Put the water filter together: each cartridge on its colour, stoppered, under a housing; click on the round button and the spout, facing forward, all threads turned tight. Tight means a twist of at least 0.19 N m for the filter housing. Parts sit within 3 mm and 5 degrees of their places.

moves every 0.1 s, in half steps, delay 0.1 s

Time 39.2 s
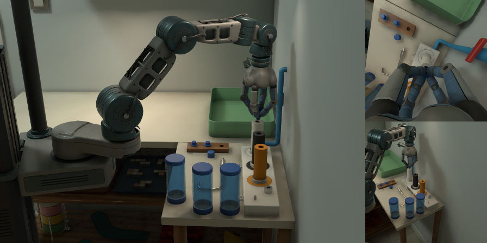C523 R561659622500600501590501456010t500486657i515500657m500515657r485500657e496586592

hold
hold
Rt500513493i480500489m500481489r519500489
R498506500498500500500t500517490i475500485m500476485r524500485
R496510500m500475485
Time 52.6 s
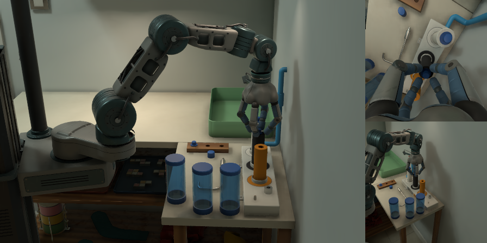C523 R558664599500600500591500458032t500475657i526500657m500526657r475500657e490582579

R462454536500494500500
R436472562500492500500
R421490577500492502500
R415496580500492502500
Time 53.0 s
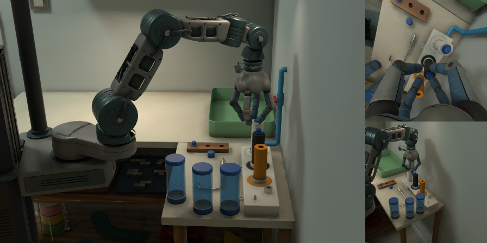C523 R551656607501600500592499461031t500475657i526500657m500526657r475500657e484578581

R417500579500492502500
R417504579500492500500
R417510579500492502500
R419518577500492502500
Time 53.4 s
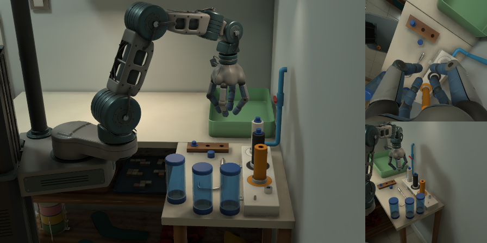C523 R533656623501600500594499466031t500475657i526500657m500526657r475500657e474573585

R423532575500490502500
R424546571500490502500
R434566562500490502500
R445582552502490500500e506518536
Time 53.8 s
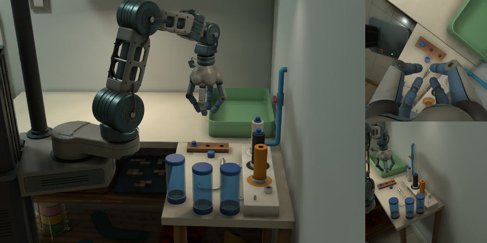C523 R516662639500600499596500472031t500475657i526500657m500526657r475500657e470572590

R462592536502488500500
R477592519502490500500
R489576511502494500500
R496550504502496500500
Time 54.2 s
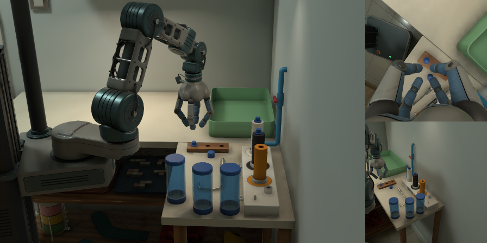C523 R508681647500600499598500480031t500475657i526500657m500526657r475500657e472576599

R500524500
hold
hold
hold
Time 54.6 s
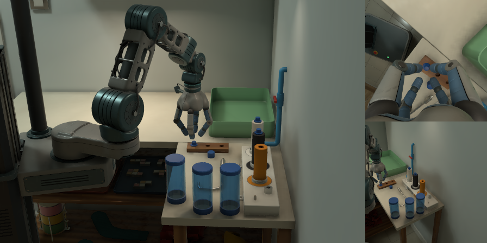C523 R507688648500600500598500481031t500475657i526500657m500526657r475500657e474578602

R500528498500498500500
R502554500
R502552500
R500530500
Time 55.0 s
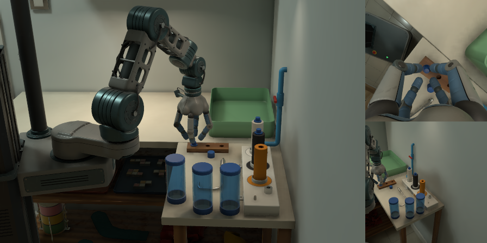C523 R507693648500600500598500482031t500475657i526500657m500526657r475500657e476580604

R498512498500500500500
hold
hold
R500500500t500505500i495500500m500495500r505500500
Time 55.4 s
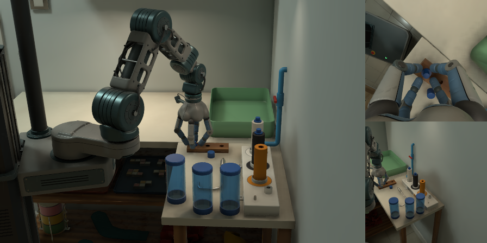C523 R507697648500600500598500482031t500475657i526500657m500525657r475500657e477582606

Rt500511500i489500500m500489500r511500500
Rt500511500i489500500m500489500r511500500
Rt500503500i497500500m500497500r503500500
Rt500501498i496500497m500496497r503500497
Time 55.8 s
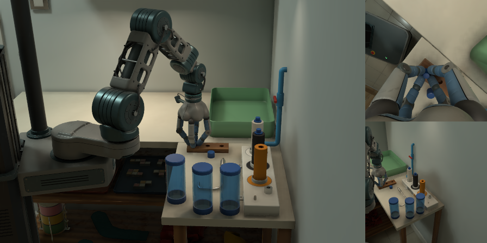C523 R507697648500600500598500482015t500484658i517500658m500518658r483500658e477582606

Rt500502497i495500496m500494496r504500496
Rt500505498i492500497m500492497r507500497
Rt500505498i493500497m500493497r507500497
Rt500506498i492500497m500492497r508500497
